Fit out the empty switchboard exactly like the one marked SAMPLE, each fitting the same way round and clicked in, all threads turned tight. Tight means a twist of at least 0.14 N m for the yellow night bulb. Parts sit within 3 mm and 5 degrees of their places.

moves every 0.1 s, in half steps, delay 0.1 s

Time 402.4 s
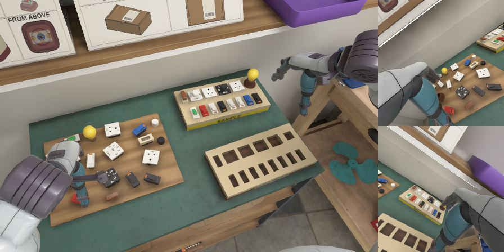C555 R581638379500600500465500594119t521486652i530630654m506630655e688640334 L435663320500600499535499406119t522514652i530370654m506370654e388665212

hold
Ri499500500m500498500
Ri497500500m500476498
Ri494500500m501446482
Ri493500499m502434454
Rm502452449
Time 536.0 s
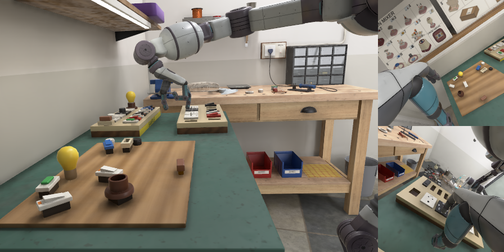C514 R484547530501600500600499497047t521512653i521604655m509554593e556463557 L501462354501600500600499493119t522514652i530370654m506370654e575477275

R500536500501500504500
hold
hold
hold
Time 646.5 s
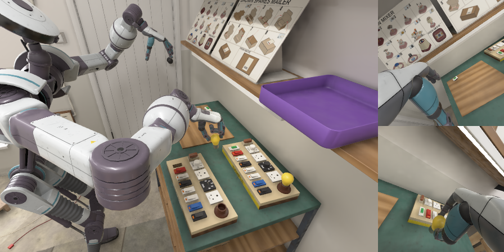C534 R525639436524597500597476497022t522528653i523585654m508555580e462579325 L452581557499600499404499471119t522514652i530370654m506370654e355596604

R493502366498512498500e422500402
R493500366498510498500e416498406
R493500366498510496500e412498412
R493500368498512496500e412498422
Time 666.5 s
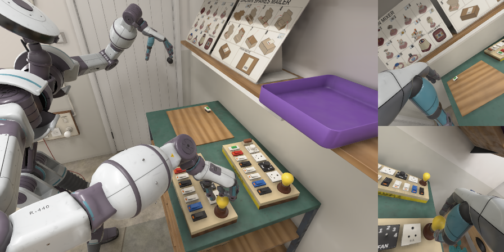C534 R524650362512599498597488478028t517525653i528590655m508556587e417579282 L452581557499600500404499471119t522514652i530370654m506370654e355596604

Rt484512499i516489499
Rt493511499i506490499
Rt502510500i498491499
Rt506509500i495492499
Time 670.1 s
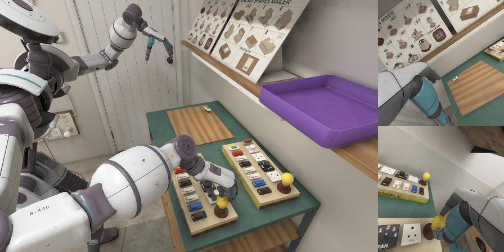C534 R524651362512599498597488478023t522528653i523588655m508556587e417579282 L452581557499600500404499471119t522514652i530370654m506370654e355596604

Rt490499500i510501500
Rt482505500i518495500
Rt479510500i520490500
Rt485511500i514489499
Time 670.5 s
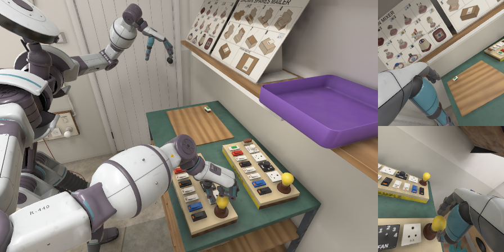C534 R524651362512599498597488478024t508528653i537588655m508556587e417579283 L452581557499600500404499471119t522514652i530370654m506370654e355596604

Rt495510500i505491499
Rt503510500i497491499
Rt507509500i494492499
Rt507505500i495495499
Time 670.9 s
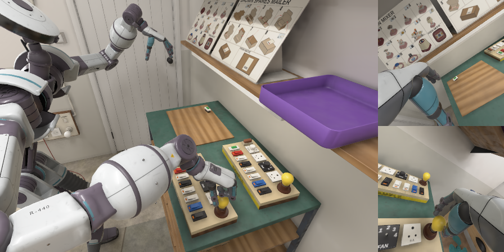C534 R524651362512599498597488478007t499539653i544576655m508556587e417579282 L452581557499600500404499471119t522514652i530370654m506370654e355596604

Rt507503500i495497499
Rt509502500i495498499
Rt511501499i493499498
Rt513501499i491499498
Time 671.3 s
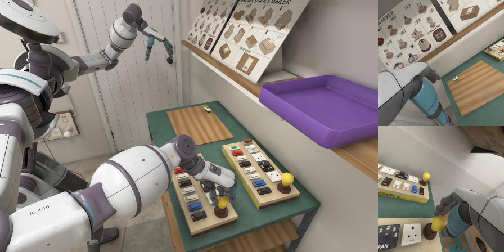C534 R524651362512599498597488478010t502537653i541578655m508556587e417579282 L452581557499600500404499471119t522514652i530370654m506370654e355596604

Rt514502499i489499499
Rt514504499i489497499
Rt513505499i491495499
Rt510506498i493494498
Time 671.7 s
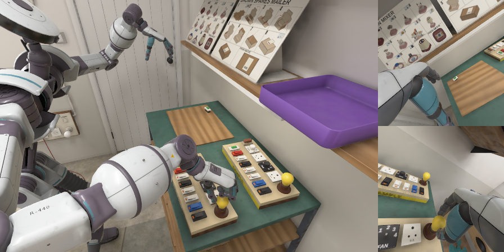C534 R524651362512599498597488478020t516530653i528586655m508556587e417579282 L452581557499600500404499471119t522514652i530370654m506370654e355596604

Rt505499499i496501499
Rt502496500i498504500
Rt500496500i500504500
R500502500t494497500i507502500
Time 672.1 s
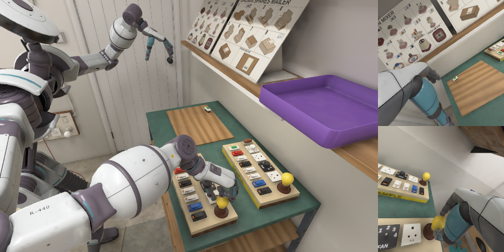C534 R524651362512599498597488478025t522527653i522589655m508556587e417579282 L452581557499600500404499471119t522514652i530370654m506370654e355596604

R500502500t485502500i515498500
Rt479508500i520492500
Rt481511500i517490500
Rt491511500i509490500
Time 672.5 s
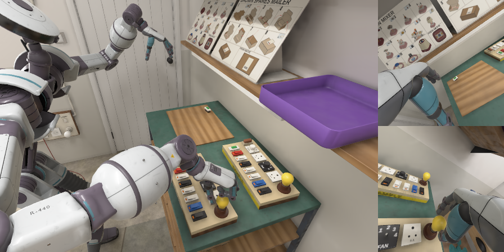C534 R524651362512599498597488478021t503530653i541585655m508556587e418579283 L452581557499600500404499471119t522514652i530370654m506370654e355596604

Rt501510500i500491499
Rt507510500i495491499
Rt508506500i495494499
Rt507504500i496496499
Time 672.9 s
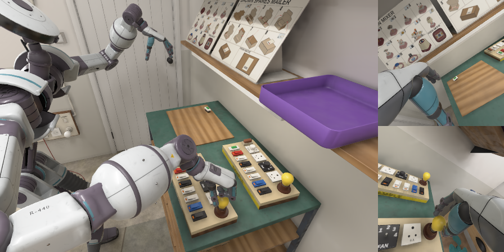C534 R524651362512599498597488478006t500539653i544576655m508556587e417579282 L452581557499600500404499471119t522514652i530370654m506370654e355596604

Rt508503500i495497499
Rt510502499i493499498
Rt512501499i491499498
Rt514502499i490499498
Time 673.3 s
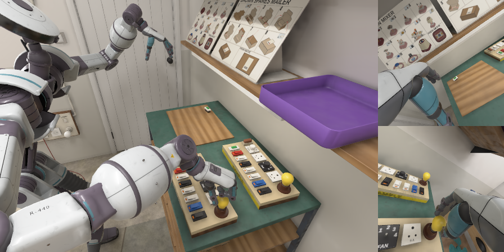C534 R524651362512599498597488478011t503536653i541579655m508556587e417579282 L452581557499600500404499471119t522514652i530370654m506370654e355596604

Rt514503499i489498498
Rt514504499i490496499
Rt512506499i492494499
Rt507499500i495500500
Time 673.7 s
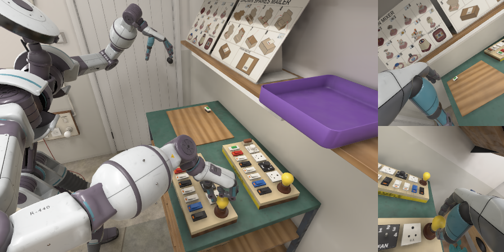C534 R524651362512599498597488478021t517530653i526587655m508556587e418579283 L452581557499600500404499471119t522514652i530370654m506370654e355596604

Rt504497500i498502500
Rt501495499i499504499
Rt497497500i503503500
Rt488500500i511500500
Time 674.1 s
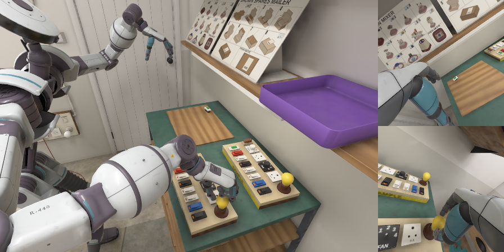C534 R524651362512599498597488478027t522526653i523590655m508556587e418579283 L452581557499600500404499471119t522514652i530370654m506370654e355596604

Rt480506500i519494500
Rt479511500i520490500
Rt487511500i512490500
Rt498511499i503491499
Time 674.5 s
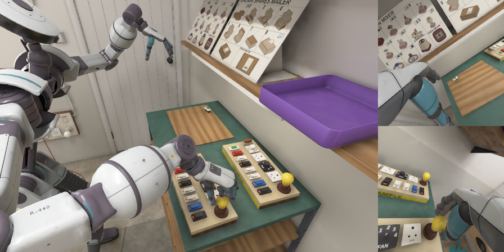C534 R524651362512599498597488478018t500532653i545583655m508556587e418579283 L452581557499600500404499471119t522514652i530370654m506370654e355596604

Rt505510500i496491499
Rt507508499i495492498
Rt507504500i496495499
Rt507503500i495497499
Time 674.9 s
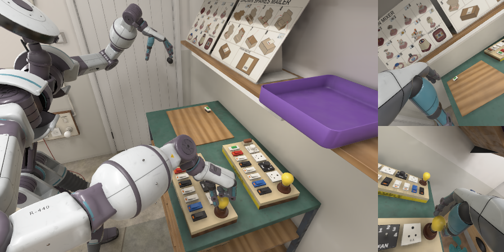C534 R524651362512599498597488478006t500540653i544576655m508556587e417579282 L452581557499600500404499471119t522514652i530370654m506370654e355596604

Rt509501500i494499499
Rt511501500i492500499
Rt513501499i490499498
Rt514502499i489498498
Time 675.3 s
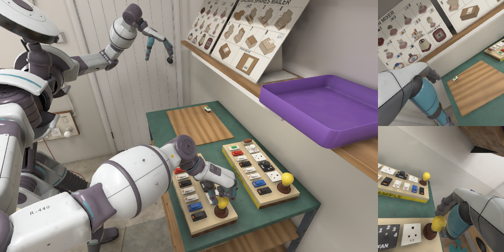C534 R524651362512599498597488478012t504536653i539580655m508556587e417579282 L452581557499600500404499471119t522514652i530370654m506370654e355596604

R500500500t515503499i490496498
Rt513505499i491495499
Rt510506499
Rt505498500i497501500
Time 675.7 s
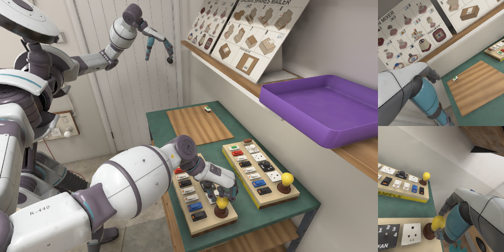C534 R524651362512599498597488478021t519530653i525587655m508556587e417579282 L452581557499600500404499471119t522514652i530370654m506370654e355596604

Rt502495500i499504500
Rt499495500i501504500
Rt492498500i508502500
R500502500t483504500i516497500
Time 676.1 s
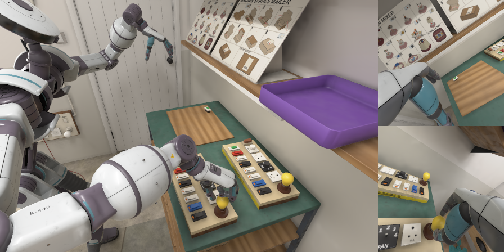C534 R524651362512599498597488478028t521525653i524590655m508556587e418579282 L452581557499600500404499471119t522514652i530370654m506370654e355596604

Rt478510500i520491500
Rt483512499i515489499
Rt493510499i507490499
Rt503509500i499491499
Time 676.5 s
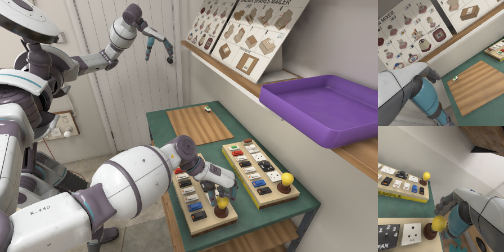C534 R524651362512599498597488478013t498535653i546581655m508556587e418579283 L452581557499600500404499471119t522514652i530370654m506370654e355596604

Rt507509500i495492499
Rt507505500
Rt507504500i496497499
Rt508502500i494498499
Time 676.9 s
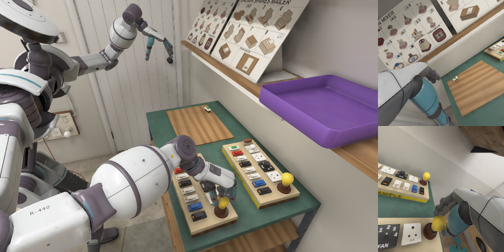C534 R524651362512599498597488478006t500539653i544576655m508556587e418579283 L452581557499600500404499471119t522514652i530370654m506370654e355596604

Rt510501500i492499499
Rt512501499i491499498
Rt514502499i490499498
Rt515503499i490497498
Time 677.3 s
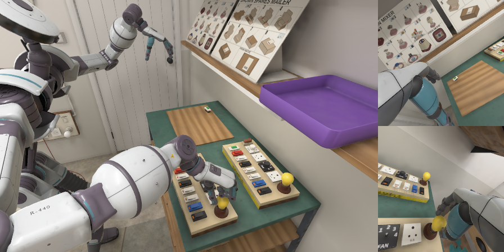C534 R524651362512599498597488478016t507533653i536582655m508556587e418579283 L452581557499600500404499471119t522514652i530370654m506370654e355596604

Rt514505499i491496499
Rt511506499i492494499
Rt506499500i495501500
Rt503496500i498503500
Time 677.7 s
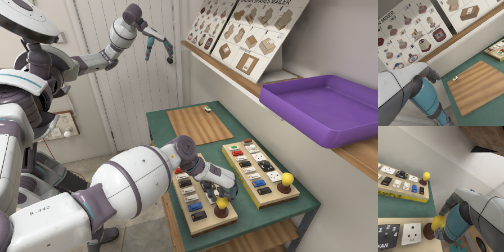C534 R524651362512599498597488478021t521530653i524587655m508556587e418579282 L452581557499600500404499471119t522514652i530370654m506370654e355596604

Rt501495500i500504500
Rt495497500i505503500
Rt486501500i513499500
Rt479507500i519493500
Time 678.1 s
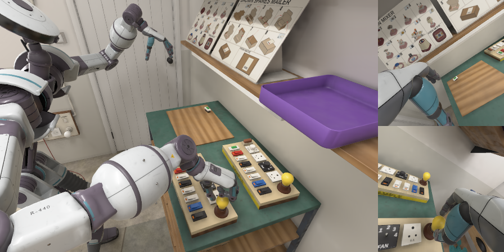C534 R524651362512599498597488478028t521525653i524591655m508556587e418579283 L452581557499600500404499471119t522514652i530370654m506370654e355596604

Rt480511499i519489499
Rt489511499i510490499
Rt499510500i501491499
Rt505509500i495491499
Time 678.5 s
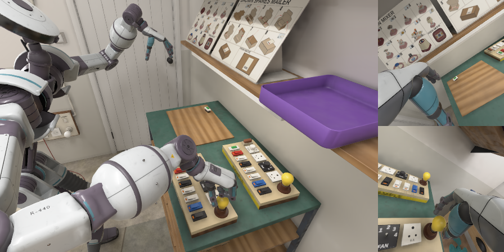C534 R524651362512599498597488478011t498536653i546579655m508556587e418579283 L452581557499600500404499471119t522514652i530370654m506370654e355596604

Rt507508500i495492499
Rt507504500i496496499
Rt508503500i495498499
Rt510501500i494499499
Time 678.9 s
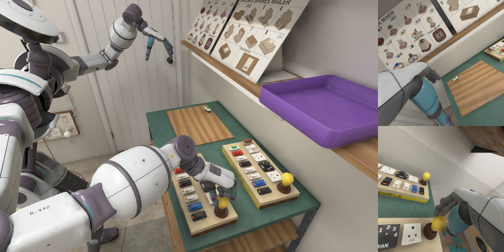C534 R524651362512599498597488478007t501539653i543576655m508556587e418579283 L452581557499600500404499471119t522514652i530370654m506370654e355596604

Rt512501500i492499499
Rt513501499i490499498
Rt514502499i489498498
Rt514504498i490496498
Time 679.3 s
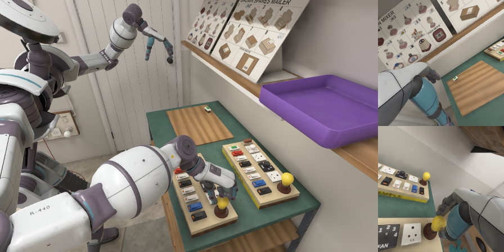C534 R524651362512599498597488478017t510532653i534584655m508556587e417579282 L452581557499600500404499471119t522514652i530370654m506370654e355596604

Rt512505499i492495499
Rt510507499i495494499
Rt504498500i497502500
Rt502495500i499504500
